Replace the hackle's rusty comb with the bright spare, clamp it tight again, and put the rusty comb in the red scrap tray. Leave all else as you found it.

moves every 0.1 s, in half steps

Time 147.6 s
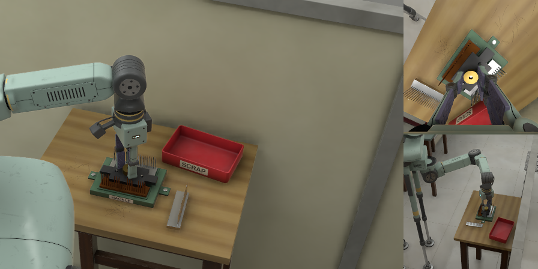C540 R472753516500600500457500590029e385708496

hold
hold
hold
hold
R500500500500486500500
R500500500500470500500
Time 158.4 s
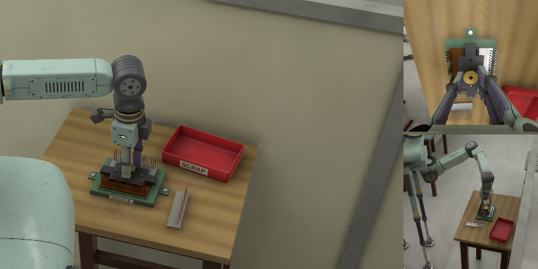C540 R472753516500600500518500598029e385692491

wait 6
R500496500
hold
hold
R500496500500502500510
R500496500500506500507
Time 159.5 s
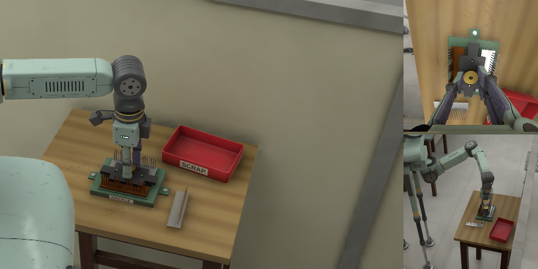C540 R472753516500600500513500599029e385691491

R500496500500528500500
R499500498500554500500
R500502500500578500500
R500502500501596502500
R500502500501604502500
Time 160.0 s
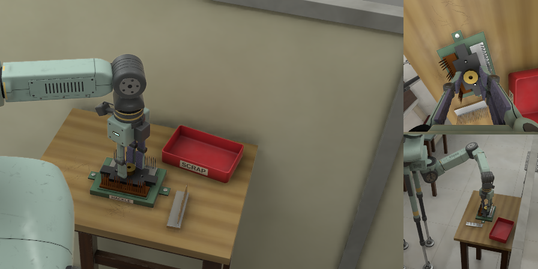C540 R472752516500600500563500577036e385695492

R500502500500604500500e499538513
R500500500500604500500
R500500500500604500500
R500500500500602500500
R500500500500606500500
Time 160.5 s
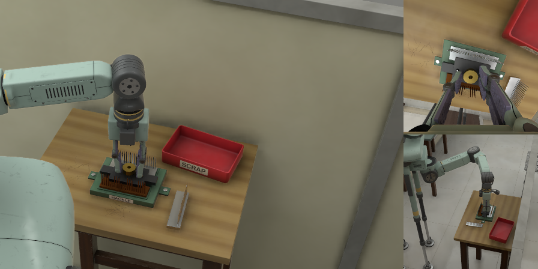C540 R472752516500600500600500491036e385703495

R500502500500604500500
R500500500500604500500
R500500500500604500500e502494499
R500500500501604502500
R500500500501604502500
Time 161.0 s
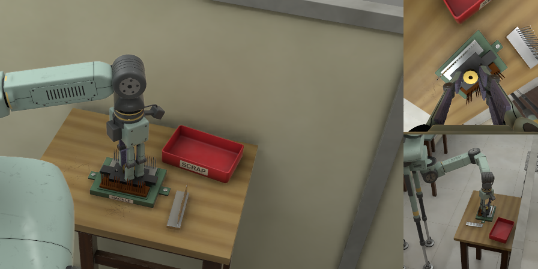C540 R472752516500600500549500413036e385706496

R500500500500604500500e500500500
R500500500500602500500e498488497
R500500500500602500500
R500500500500604500500
R500500500500604500500e499494498
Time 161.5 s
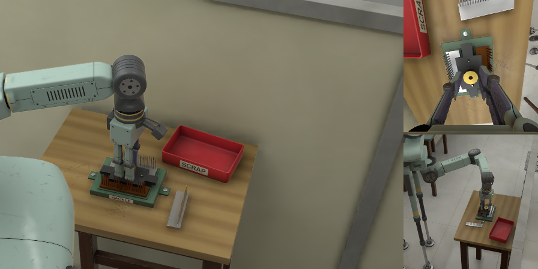C540 R472752516500600500464500407036e385707496

R500500500498602501500
R500500500500602500500
R500500500500606500500e501508502
R500500500500602500500e497484495
R500500500500606500500
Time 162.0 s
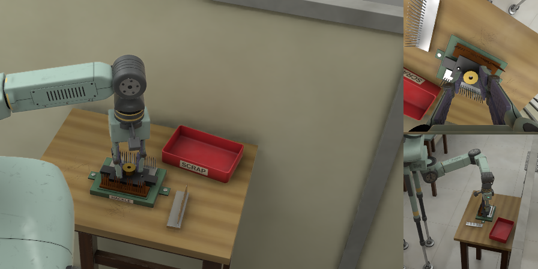C540 R472752516500600500401500487036e385706496

R500500500500600500500
R500500500500586500500e502510503
R500500500500566500500e500480496
R500500500500540500500
hold
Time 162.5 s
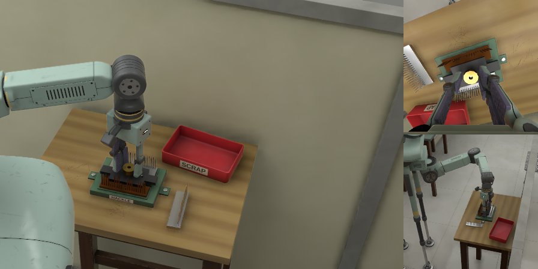C540 R472752516500600500415500553036e385705495

hold
hold
R500500500500498500487
R500500500
R500500500500496500500
R500500500500492500500
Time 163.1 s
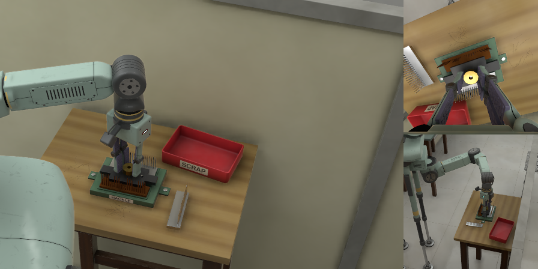C540 R472752516500600500415500552029e385705495

R500500500500472500500
R500500500500446500500
R500500500500422500500
R500500500500404500500e501468490
R500498500500396500500
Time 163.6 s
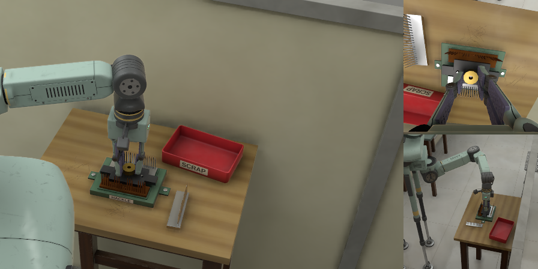C540 R472752516500600500400500499029e385700494

R500498500500396500500
R500496500500396500500
R499496498500398500500e500488496
R499496498500396500500e500500500
R499494498500396500500
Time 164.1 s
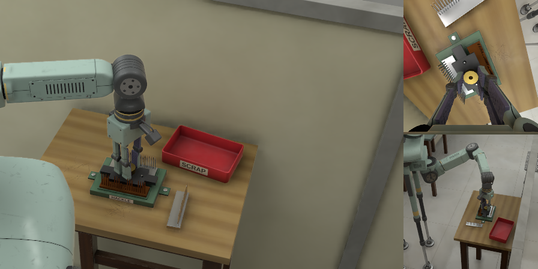C540 R472752516500600500444500417029e385696492

R499494498500394500500e501502502
R499494498500396500500
R499494498500396500500e502488496
R499494498500396500500e500502500
R499494498500396500500
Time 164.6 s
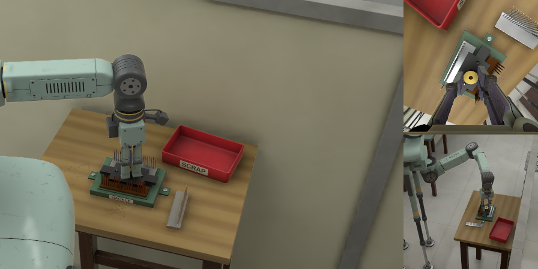C540 R472752516500600500538500407029e385695492

R501494497500398500500e501504502
R501494497500396500500e499506503
R499494498500398500500
R499494498500396500500e501502502
R501494497500398500500e499508503
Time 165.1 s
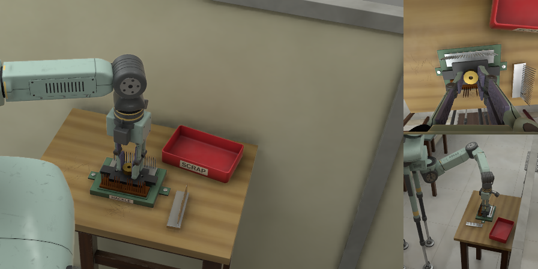C540 R472752516500600500597500478029e385695492

R501494497500396500500e502496499
R502494499500398500500e501502502
R500494500500394500500
R502494499500394500500e500500500
R502494499500394500500e498506501
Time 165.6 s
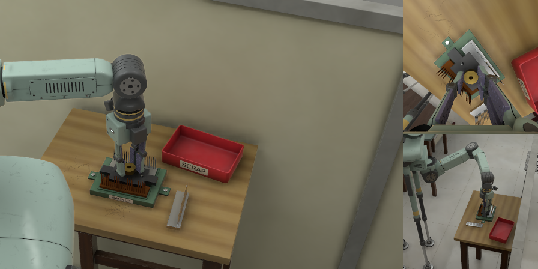C540 R472752516500600500573500568029e385695492

R502494499500398500500
R500494500500414500500
R500494500500434500500
R500494500500462500500
R500494500500486500500
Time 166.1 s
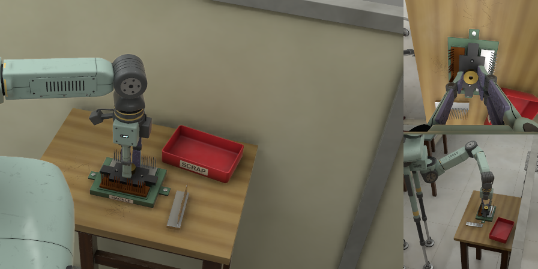C540 R472752516500600500513500599029e385691491

hold
hold
R500494500500502500510
R500494500500508500507
R500496500500528500500e499514506
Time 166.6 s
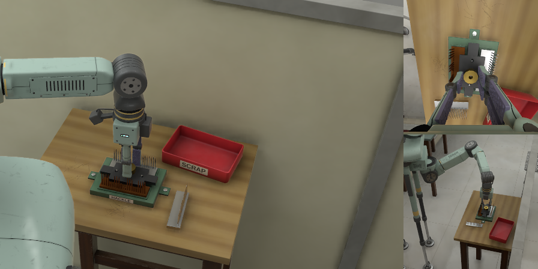C540 R472752516500600500513500599031e385691491

R500502500500554500500
R500506500500580500500
R499504498500596500500
R501502497500602500500
R500502500500604500500
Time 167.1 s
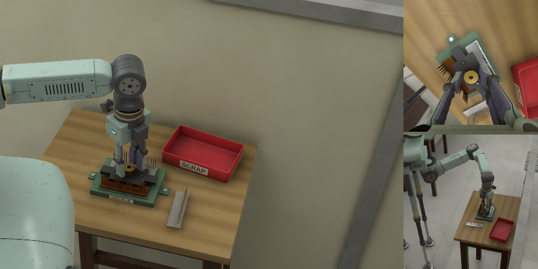C540 R472752516500600500577500564036e384698493

R500502500500604500500e500536512
R498502501500606500500
R500500500500604500500
R500500500500604500500
R500500500500604500500
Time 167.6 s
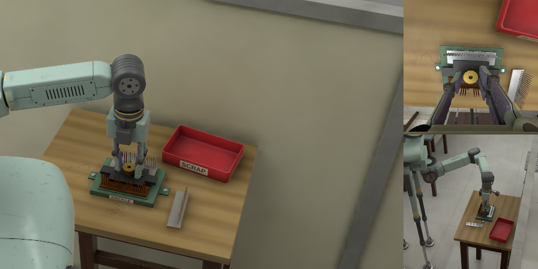C540 R472752516500600500596499473036e385706496

R500500500500606500500e502494499
R500500500501606502500
R500498500500606500500
R500500500500606500500e502510503
R500502500500604500500e498488497
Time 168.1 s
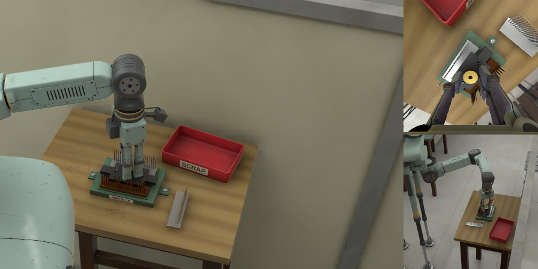C540 R472752516500600500531500405036e385707496

R500500500500606500500
R500500500500606500500
R500500500500606500500e499494498
R500500500500602500500e498488497
R500498500500604500500
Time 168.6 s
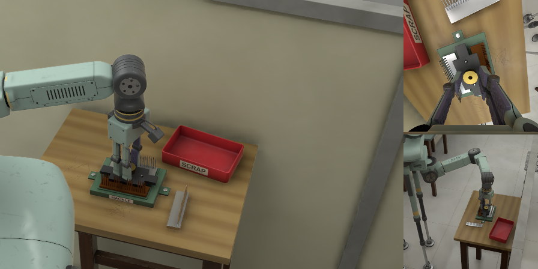C540 R472752516500600500439500421036e385705496

R500500500500606500500e502512503
R500500500500606500500e498490497
R500500500500604500500
R500500500500604500500
R500502500500600500500e500500500
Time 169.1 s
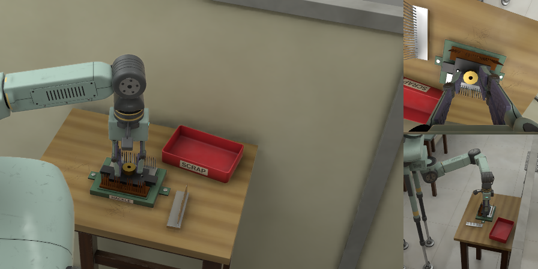C540 R472752516500600500400500506036e385707496

R500500500500588500500e500482496
R500498500500568500500
R500500500500540500500
hold
hold
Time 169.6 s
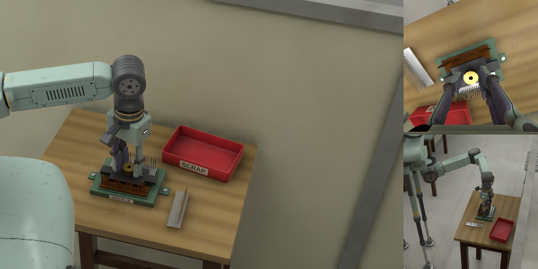C540 R472752516500600500416500555036e385706496

R500500500500498500488
hold
R500500500500496500500
R500500500500492500500
R500498500500472500500
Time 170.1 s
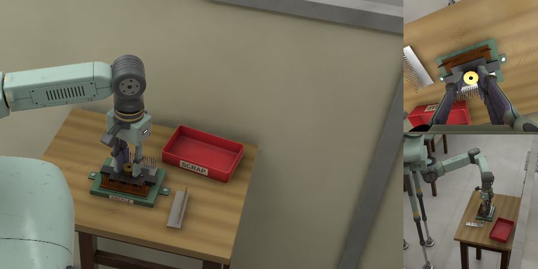C540 R472752516500600500415500553029e385706496

R500498500500446500500
R500498500500422500494
R500498500500404500500
R500498500500398500500
R500498500500398500500
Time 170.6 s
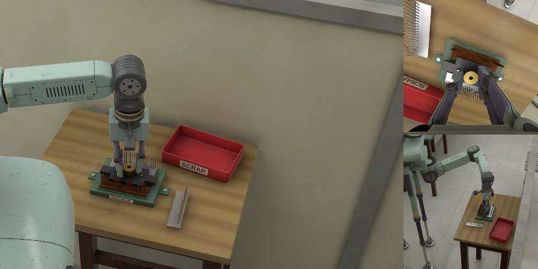C540 R472752516500600500402500481029e385701494

R500496500500396500500
R498496501500394500500
R499494498500396500500e500480493
R499494498500396500500e501492497
R499494498500396500500
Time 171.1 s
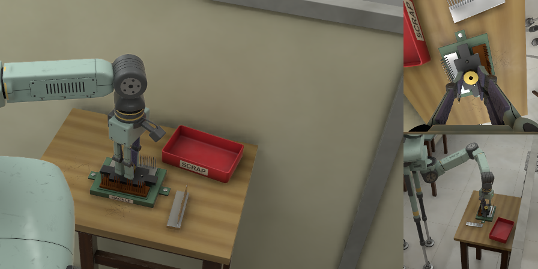C540 R472752516500600500460500408029e385695492

R499494498500396500500e501502502
R499494498500396500500e499506503
R499494498500398500500e502496499
R499494498500396500500e500502500
R499494498500396500500
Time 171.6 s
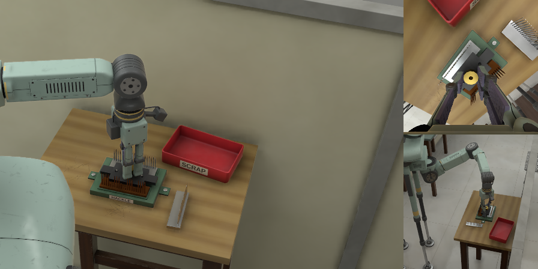C540 R472752516500600500553500415029e385695492

R499494498500396500500e500498500
R501494497500396500500e498504501
R501494497500394500500
R501494497500398500500e500502500
R501494497500398500500e499506503
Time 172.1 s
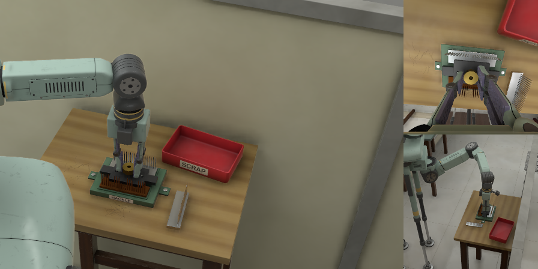C540 R472752516500600500600500497029e385695492

R501494497500398500500e502494499
R501494497500396500500e500500500
R502494499500396500500
R502494499500396500500e500500500
R502494499500398500500e499506503
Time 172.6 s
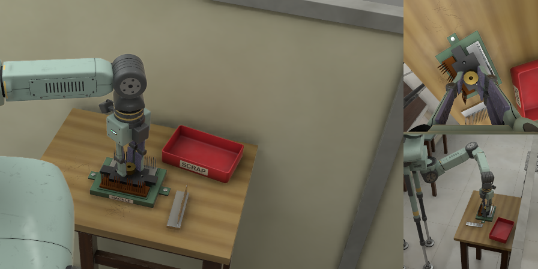C540 R472752516500600500560500580029e385694492

R502494499500412500500
R502494499502432499500
R502494499500462500500
hold
hold
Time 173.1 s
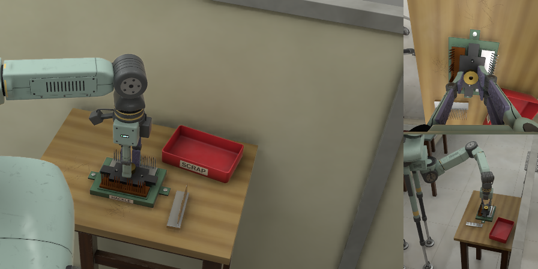C540 R472752516499600500512500599029e385692491

R502494499501502497510
R502494499501508497507
R500498500500530500500
R498504501498554501500e501524509
R498504501500578500500
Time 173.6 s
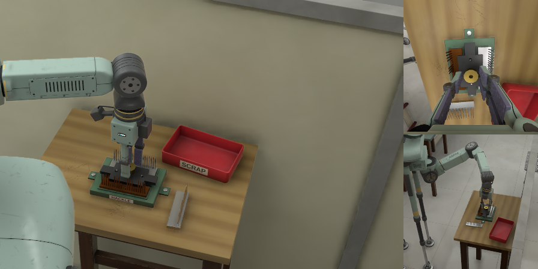C540 R472751516500600500533500594036e385695492

R500502500500596500500
R500502500501602502500
R500502500500604500500
R500502500500606500500
R500502500500604500500e502532511
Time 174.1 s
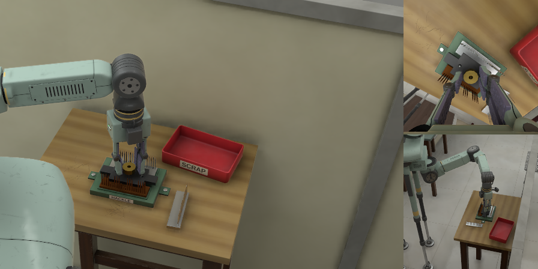C540 R472752516500600500596500529036e385702494

R500500500500604500500
R500500500500604500500
R500500500500606500500e499496498
R500500500500606500500
R500500500500604500500
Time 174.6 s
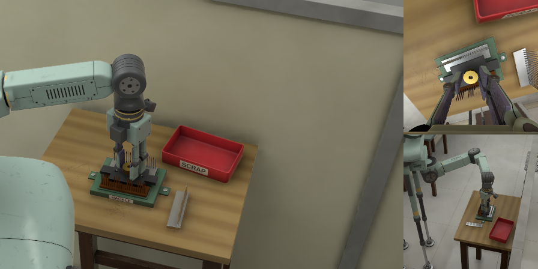C540 R472752516500600500578500437036e385705496

R500500500500606500500e502510503
R500500500500602500500e498488497
R500500500500604500500
R500500500500606500500
R500500500500606500500e499494498
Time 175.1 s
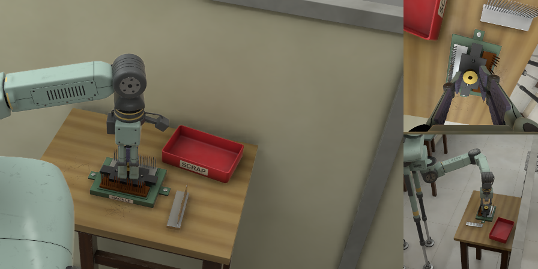C540 R472752516500600500491500400036e385707496

R500500500500604500500e500482496
R500498500500604500500
R500500500500602500500
R500500500500606500500e499494498
R500500500500606500500
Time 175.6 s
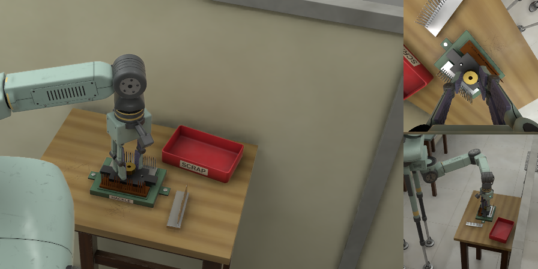C540 R472752516500600500412500453036e385706496

R500500500500602500500
R500502500500606500500e500500500
R500500500500604500500e497484495
R500498500500588500500
R500500500500568500500
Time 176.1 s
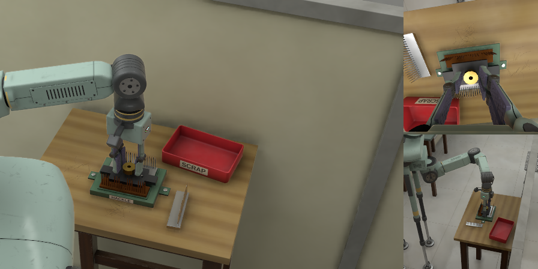C540 R472752516500600500409500542036e385705496

R500502500500538500500
R500500500
R500500500500502500500
hold
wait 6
R500502500500498500488
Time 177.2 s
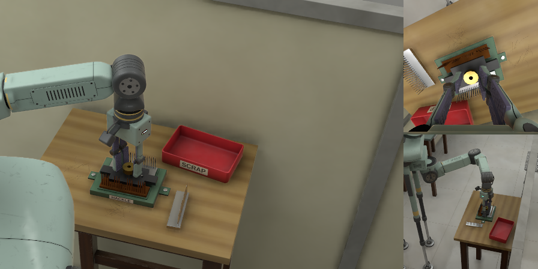C540 R472752516500600500418500557036e385707496

hold
R500500500500496500500
R500500500500492500500
R500500500500472500500
R500500500500446500500
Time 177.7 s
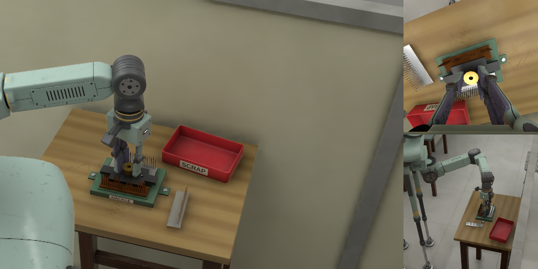C540 R472752516500600500412500547029e385706496

R500498500500422500494
R500498500500406500500
R500498500500398500500
R500498500500394500500
R500496500500394500500
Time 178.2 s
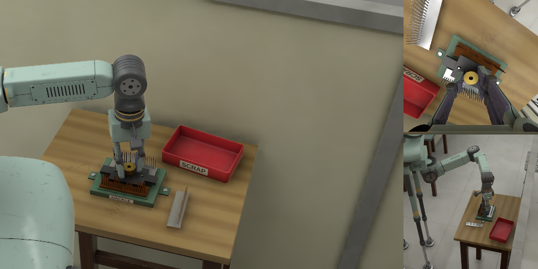C540 R472752516500600500407500464029e385700494

R499496498500396500500
R499494498500394500500
R499494498500394500500e498484494
R499494498500396500500e499498498
R500500500500394500500
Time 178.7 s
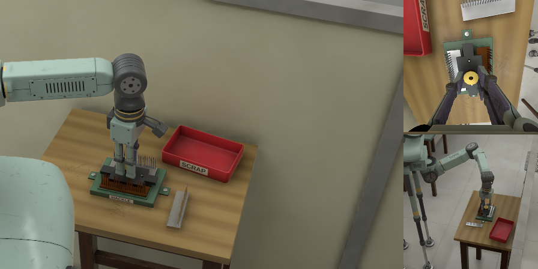C540 R472751516500600500477500403029e385695492

R500500500500394500500e498504501
R500498500500396500500
R500500500500398500500e499496498
R499500498500396500500e498506501
R500498500500396500500
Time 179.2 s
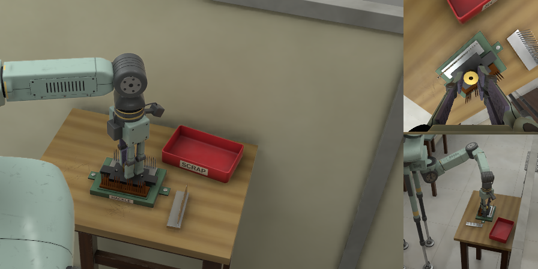C540 R472751516500600500568500426029e385695492

R500500500500394500500e498502501
R502498499500398500500e498508504
R500500500500396500500
R500500500500394500500e500502500
R500498500502396499500e498504501
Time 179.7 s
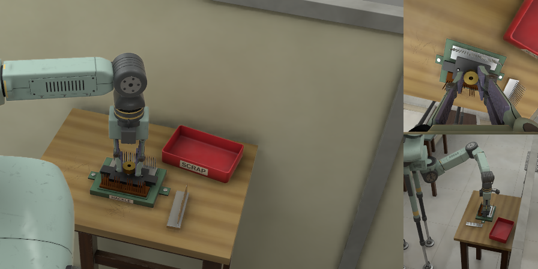C540 R472751516500600500599500516029e385694492

R500500500500398500500e498506501
R499500498500396500500e501506502
R502500499500394500500
R500498500500398500500
R500498500500410500500
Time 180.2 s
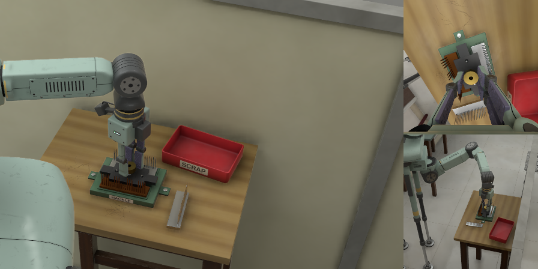C540 R472751516500600500544500590029e385692491

R500500500500430500500
R500500500500462500500
R500498500500488500500
hold
hold
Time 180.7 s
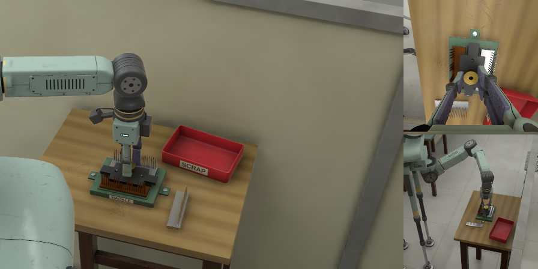C540 R472751516500600500512500599029e385689490

R500494500
R499486498500504500500
R499472491500514500500e496502500
R498462482500530500500e493518507
R496468472500550500500e490530511
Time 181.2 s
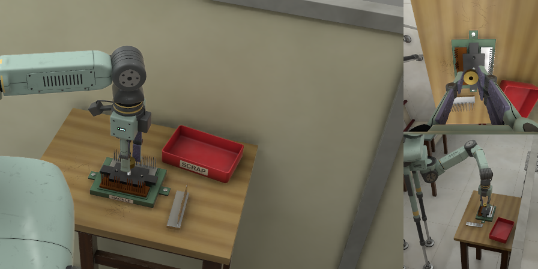C540 R472745513500600500528500596029e384690490

R495480463500566500500e488528507
R494492457500576500500e489524505
R493498455498578501500e489522505
R494500454498580501500e491510501
R494502454500578500500e490508499
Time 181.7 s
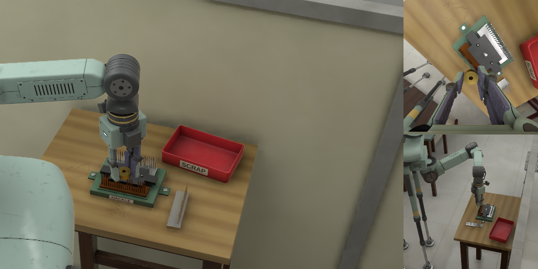C540 R470743502500600500584500554029e381696491

R494508454500578500500
R493520455498578501500
R495544458498574501500
R495564463500564500500
R496566474500544500500
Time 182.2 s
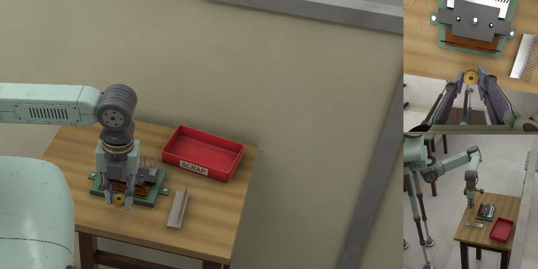C540 R468754490500600500600500491029e379705493

R499556487500524500500
R500540493498512501500e497530507
R499520498
R500510500
R500504500
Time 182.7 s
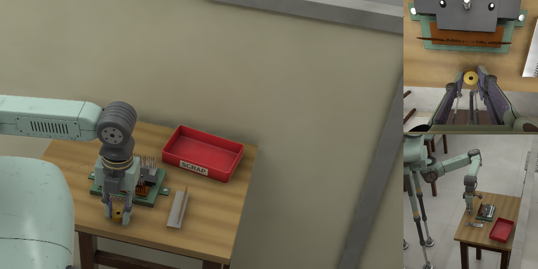C540 R468762489500600500598500483029e379711494

hold
hold
R500500500500500500510
R500500500500500500508
hold
hold
